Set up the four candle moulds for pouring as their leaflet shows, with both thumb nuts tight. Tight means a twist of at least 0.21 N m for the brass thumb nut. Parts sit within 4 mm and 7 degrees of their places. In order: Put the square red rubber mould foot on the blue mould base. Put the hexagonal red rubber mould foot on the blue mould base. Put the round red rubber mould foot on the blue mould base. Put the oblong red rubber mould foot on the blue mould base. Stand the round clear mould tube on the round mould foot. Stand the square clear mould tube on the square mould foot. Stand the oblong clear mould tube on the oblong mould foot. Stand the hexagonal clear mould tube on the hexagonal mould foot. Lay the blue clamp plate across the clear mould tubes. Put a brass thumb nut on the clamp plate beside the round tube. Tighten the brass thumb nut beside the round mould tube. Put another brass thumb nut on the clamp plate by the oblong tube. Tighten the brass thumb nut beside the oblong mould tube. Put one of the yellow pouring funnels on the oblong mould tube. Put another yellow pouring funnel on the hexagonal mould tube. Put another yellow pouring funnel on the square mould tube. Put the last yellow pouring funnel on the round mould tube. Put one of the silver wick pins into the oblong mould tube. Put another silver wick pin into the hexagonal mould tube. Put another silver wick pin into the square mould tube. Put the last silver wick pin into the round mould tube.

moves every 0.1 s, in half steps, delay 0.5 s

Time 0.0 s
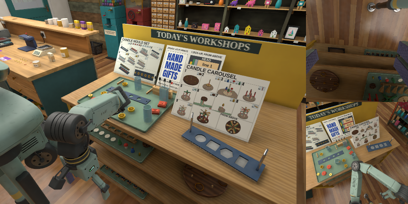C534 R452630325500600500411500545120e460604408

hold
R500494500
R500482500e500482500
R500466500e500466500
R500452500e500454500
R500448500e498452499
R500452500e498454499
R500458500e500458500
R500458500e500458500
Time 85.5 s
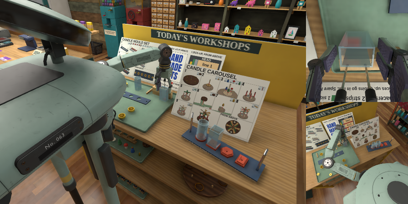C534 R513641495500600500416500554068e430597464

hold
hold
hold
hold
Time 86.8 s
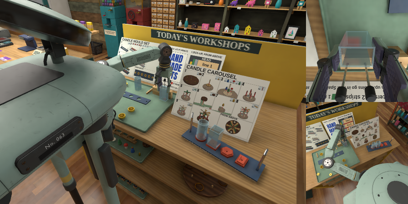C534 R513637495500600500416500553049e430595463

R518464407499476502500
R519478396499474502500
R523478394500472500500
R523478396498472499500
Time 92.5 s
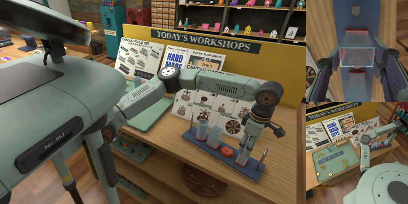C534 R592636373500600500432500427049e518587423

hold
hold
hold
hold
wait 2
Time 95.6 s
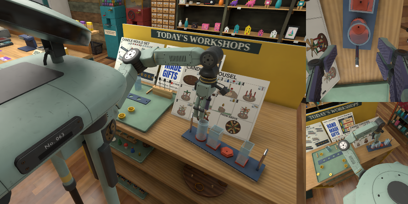C534 R549619414501600500439501421068e468579456

R429498586500496500500
R431500587500496500500e414500493
R432500590502494501500e418492487
R432502588501494503500
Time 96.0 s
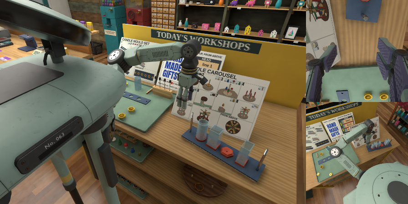C534 R531617434501600500443500418068e449583460

R434504589501494503500e437502486
R435506592502494501500e439488478
R436504595502494501500e446496481
R437504593500496500500e459512491
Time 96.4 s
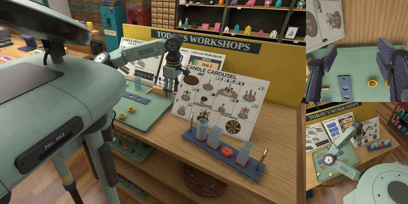C534 R518617451501600500445500416068e430584460

R439508594500496500500
R440510595502494501500
R442510596502494501500e480488487
R443510594502494501500e486484488
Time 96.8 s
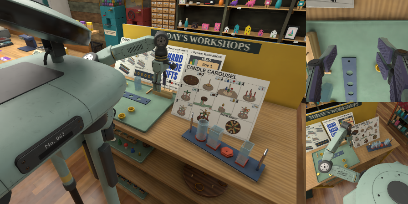C534 R504618470500600500449500414068e418585457

R442508596e495498497
R445510595503496499500e503512506
R445512598502494501500e511512509
R450512589502494501500
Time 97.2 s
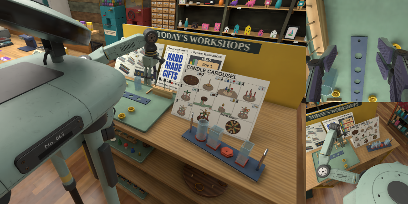C534 R491619490500600499452499412068e412587455

R453514584
R465518567502496501500
R474522552
R486524533
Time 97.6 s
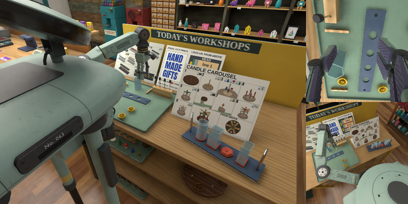C534 R478621510500600499455500411068e412588456

R496522516
R500514504
hold
hold
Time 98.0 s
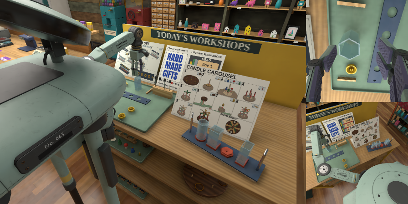C534 R468625528500600499458499409068e417590458

hold
R502516501
R502532501501500498500
R500542500
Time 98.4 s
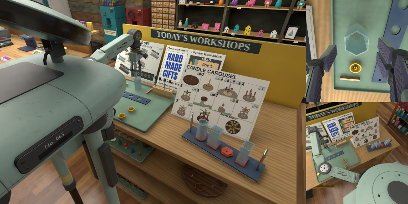C534 R467628530500600500458499409068e417592459

R500542500
R500536500
R500528500
R500518500
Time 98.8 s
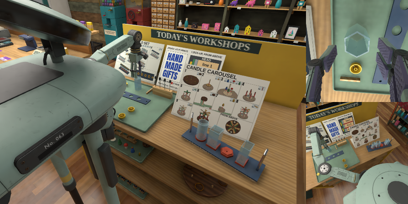C534 R467632530500600500458500409068e416593459

R500510500
R500504500
hold
hold
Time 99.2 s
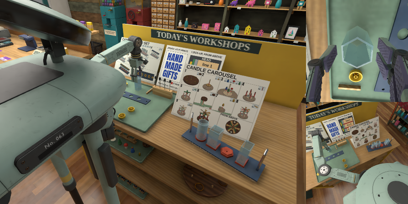C534 R467639530500600500458500409068e414597459

R500500500500500500469
hold
hold
hold
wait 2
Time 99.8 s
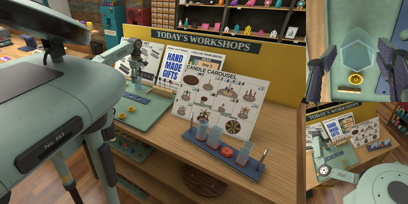C534 R467641530500600500458500409068e413598459

hold
hold
hold
hold
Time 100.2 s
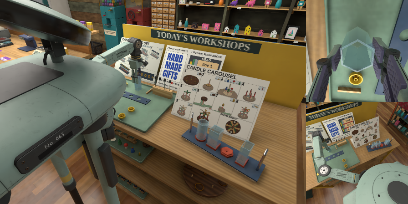C534 R467641530501600500458500409048e413598459

R504484493
R511468484
R526452466499502502500
R539446451499504502500
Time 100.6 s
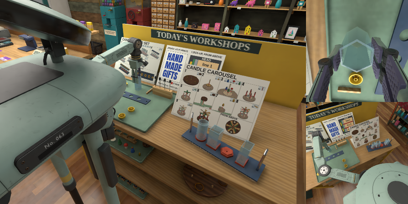C534 R467641530501600500458500409047e413598459

R551440437
R555442430500504500500
R559448423498506499500
R561460419498506499500
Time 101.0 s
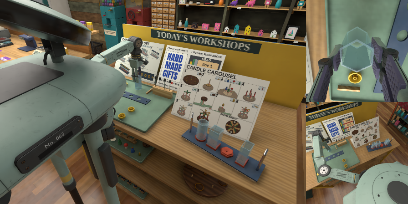C534 R469637527500600500458500409047e414595459

R566472415498504499500
R568478414498504499500
R568480414498506499500
R569478413498506499500
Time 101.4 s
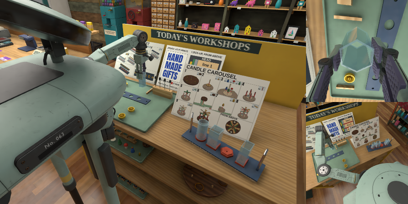C534 R480624514499600501455501411047e414588457

R567478413498506499500
R567480413498506499500
R566480415500506500500
R568480414498506499500
